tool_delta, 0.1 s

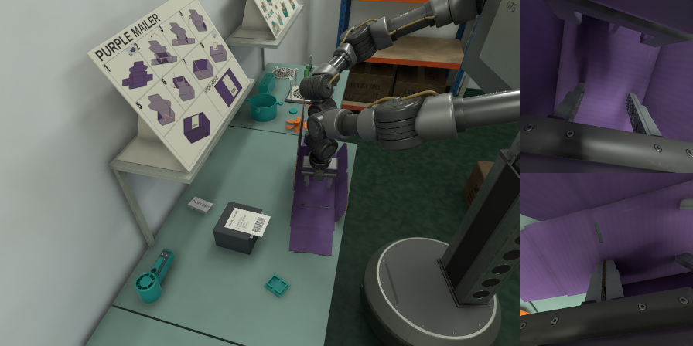R 155 815 945, -7 100 2, -19 0 -98, 3. L 154 825 829, 3 98 20, 98 0 -17, 63. Base. Camera 841, -4 68 73, 100 5 0

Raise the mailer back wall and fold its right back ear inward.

R498499521500504500502 L497498511499500500501 B500500500
